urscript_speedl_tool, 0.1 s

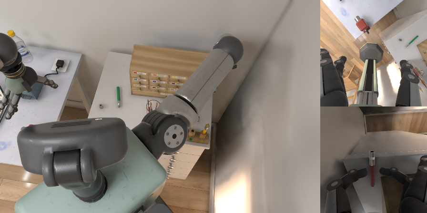R 328 1109 794, -13 99 0, -12 -2 -99, 25, tips 0 -23 129, 23 102 129, 0 20 131, -23 103 129. L -392 775 442, 0 100 0, 75 0 66, 126, tips 0 76 145, 23 -101 130, 0 -74 147, -23 -101 130. Base. Camera 1125, 5 88 47, 100 -5 0

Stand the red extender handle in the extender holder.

speedl(in_tool([0.006, 0.000, 0.023, 0.00, 0.00, 0.00]), a=5) # right
rq_move(204) # right
set_thumb([0.000, 0.000, 0.000]) # right
set_index([0.000, 0.000, 0.000]) # right
set_middle([0.000, 0.000, 0.000]) # right
set_ring([0.000, 0.000, 0.000]) # right
speedl(in_tool([0.000, 0.000, 0.000, 0.00, 0.00, 0.00]), a=5) # left
rq_move(0) # left
set_thumb([0.000, 0.000, 0.000]) # left
set_index([0.000, 0.000, 0.000]) # left
set_middle([0.000, 0.000, 0.000]) # left
set_ring([0.000, 0.000, 0.000]) # left
set_base([0.000, 0.000, 0.00])
